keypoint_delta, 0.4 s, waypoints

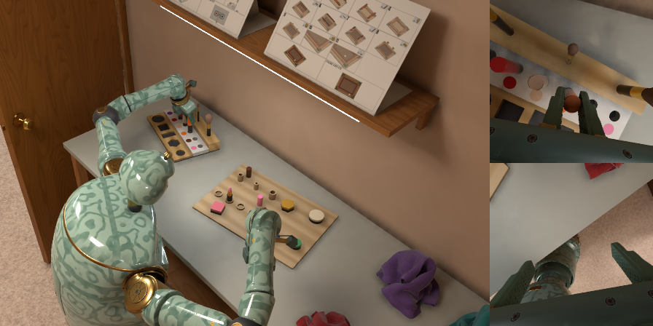R 100 1215 906, 0 100 0, 33 0 -94, 110. L -156 1323 1756, 26 94 23, 67 0 -74, 20. Base. Camera 1413, 3 66 75, 100 -5 0

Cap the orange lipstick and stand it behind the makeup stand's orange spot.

R500500500 L501510499485500516512500487 B500500500
